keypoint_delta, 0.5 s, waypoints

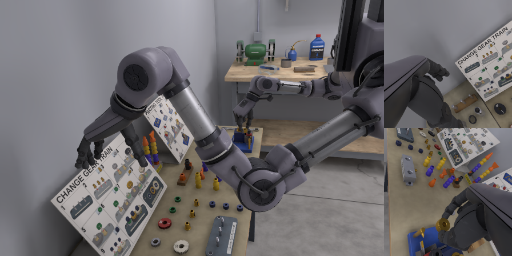R 197 635 1211, 0 100 1, -86 0 -51, 9, tips 15 30 124, 22 64 125, 5 45 63, -12 42 56, -28 39 51. L -186 322 515, 0 100 0, 96 0 -28, 96, tips 15 12 123, 26 -105 124, 5 -106 125, -16 -106 122, -40 -102 103. Base. Camera 759, -4 45 89, 100 8 0

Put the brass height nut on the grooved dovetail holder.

R526516567492500494508500502t501510497i499491497m500500500r500499500l500500501 L500499500 B500500500
